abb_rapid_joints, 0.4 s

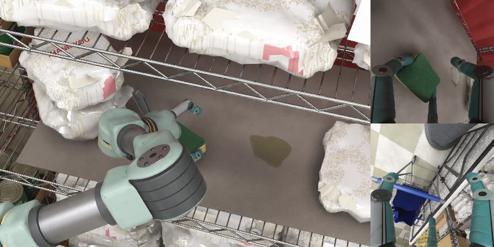R joints 123 -1 -87 69 -107 131 117, 447 69 231, 0 0 -100, 0 100 0, 142, tips 0 -82 147, 71 41 147, -71 41 147. L joints 120 14 103 131 -22 -68 90, 275 676 51, 34 69 -64, 28 58 77, 88, tips 0 50 147, 47 -25 147, -46 -25 146. Torso joints 407. Camera 530 -162 1080, -19 63 -75, 96 29 0
T_ROB_R: MoveAbsJ [123.1,-0.7,-86.5,68.7,-107.0,130.7,116.7], vmax, fine, tool0;
T_ROB_R: g_MoveTo 142.1;
T_ROB_R: Set_thumb [0.0,-81.8,146.7];
T_ROB_R: Set_index [70.7,40.8,146.7];
T_ROB_R: Set_middle [-70.7,40.8,146.7];
T_ROB_L: MoveAbsJ [119.7,13.8,103.1,130.9,-21.7,-68.3,89.9], vmax, fine, tool0;
T_ROB_L: g_MoveTo 88.3;
T_ROB_L: Set_thumb [0.0,50.5,146.8];
T_ROB_L: Set_index [46.8,-25.1,146.7];
T_ROB_L: Set_middle [-46.5,-25.0,146.3];
Set_torso [407.3];

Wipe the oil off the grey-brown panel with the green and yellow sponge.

T_ROB_R: MoveAbsJ [123.1,-0.8,-86.6,68.5,-107.0,130.7,116.6], vmax, fine, tool0;
T_ROB_L: MoveAbsJ [119.8,18.5,105.2,120.1,-26.2,-74.0,87.3], vmax, fine, tool0;
T_ROB_L: g_MoveTo 89.1;
T_ROB_L: Set_thumb [0.0,52.2,146.9];
T_ROB_L: Set_index [45.0,-27.3,146.5];
T_ROB_L: Set_middle [-45.4,-26.6,146.3];
